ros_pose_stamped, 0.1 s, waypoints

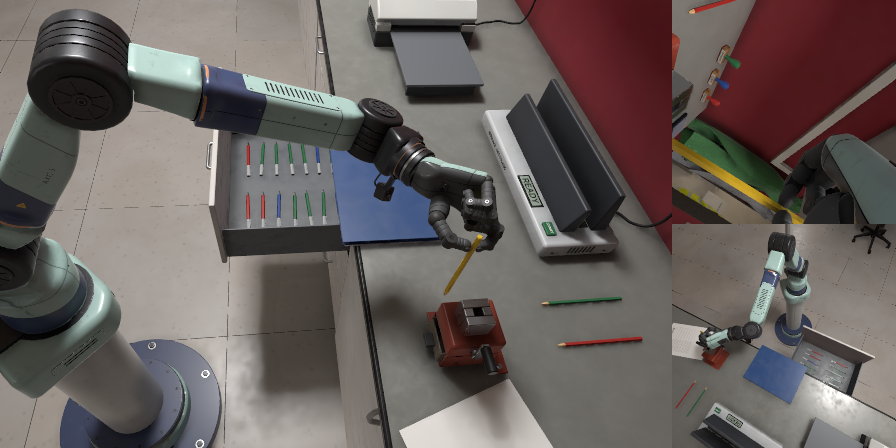R 404 -598 544, -72 -69 -3, 69 -72 0, 0, tips 18 36 106, 19 54 108, 6 45 64, -10 42 57, -22 41 52. Camera 9 -636 1044, 49 33 -81, 63 -78 7
pose: {position: {x: 0.4043, y: -0.5984, z: 0.5435}, orientation: {x: 0.666, y: 0.268, z: -0.646, w: 0.261}}
gripper: {position: 0.0000}
thumb: {thumb_x: 0.0178, thumb_y: 0.0357, thumb_z: 0.1063}
index: {index_x: 0.0192, index_y: 0.0535, index_z: 0.1081}
middle: {middle_x: 0.0061, middle_y: 0.0450, middle_z: 0.0643}
ring: {ring_x: -0.0104, ring_y: 0.0421, ring_z: 0.0572}
little: {little_x: -0.0219, little_y: 0.0414, little_z: 0.0518}

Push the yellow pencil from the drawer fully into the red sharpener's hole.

pose: {position: {x: 0.4037, y: -0.6007, z: 0.5441}, orientation: {x: 0.662, y: 0.271, z: -0.647, w: 0.265}}
gripper: {position: 0.0004}
thumb: {thumb_x: 0.0168, thumb_y: 0.0397, thumb_z: 0.1043}
index: {index_x: 0.0200, index_y: 0.0503, index_z: 0.1063}
middle: {middle_x: 0.0060, middle_y: 0.0442, middle_z: 0.0650}
ring: {ring_x: -0.0106, ring_y: 0.0423, ring_z: 0.0572}
little: {little_x: -0.0213, little_y: 0.0406, little_z: 0.0523}
